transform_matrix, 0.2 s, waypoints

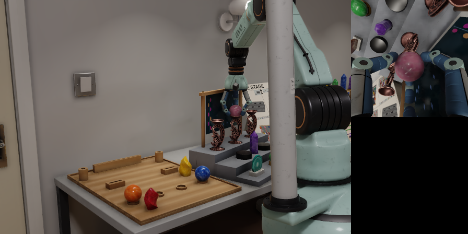R 516 -262 208, 4 -4 -100, 97 22 3, 47, tips 0 -31 146, 27 15 146, -28 16 146. Base. Camera -535 857 469, 78 -60 -18, -62 -79 -2
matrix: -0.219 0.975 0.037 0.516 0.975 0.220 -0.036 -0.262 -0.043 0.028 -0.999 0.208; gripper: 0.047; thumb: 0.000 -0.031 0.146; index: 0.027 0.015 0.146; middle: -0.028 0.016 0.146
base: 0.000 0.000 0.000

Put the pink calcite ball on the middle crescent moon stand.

matrix: -0.219 0.975 0.037 0.517 0.975 0.221 -0.036 -0.262 -0.043 0.028 -0.999 0.208; gripper: 0.051; thumb: 0.000 -0.034 0.146; index: 0.030 0.017 0.146; middle: -0.031 0.018 0.147
